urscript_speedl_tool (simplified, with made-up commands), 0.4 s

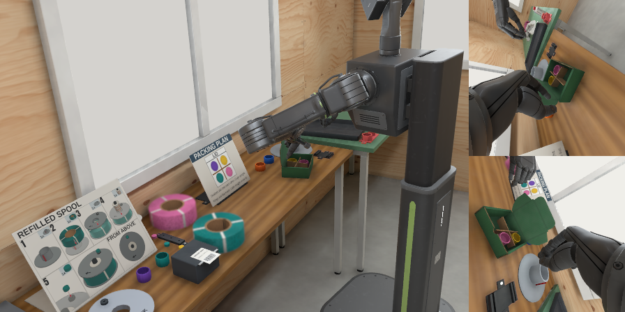R 348 692 1954, -31 91 29, -95 -28 -13, 0, tips 12 34 104, 20 41 105, 5 41 105, -9 34 51, -18 34 46. L 173 738 1750, -35 91 23, -49 3 -87, 7, tips 12 -25 105, 13 -53 105, 6 -36 62, -9 -34 56, -18 -33 50. Base. Camera 871, -3 38 92, 100 7 0

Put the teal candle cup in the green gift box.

right: speedl(in_tool([0.001, 0.001, 0.000, 0.00, 0.00, 0.00]), a=5)
right: rq_move(255)
right: set_thumb([0.000, 0.000, 0.000])
right: set_index([0.000, 0.000, 0.000])
right: set_middle([0.000, 0.000, 0.000])
right: set_ring([0.000, 0.000, 0.000])
right: set_little([0.000, 0.000, 0.000])
left: speedl(in_tool([-0.011, 0.227, -0.025, -0.09, 0.05, -0.28]), a=5)
left: rq_move(233)
left: set_thumb([0.000, 0.000, 0.000])
left: set_index([0.000, 0.000, 0.000])
left: set_middle([0.000, 0.000, 0.000])
left: set_ring([0.000, 0.000, 0.000])
left: set_little([0.000, 0.000, 0.000])
set_base([0.000, 0.000, 0.000])
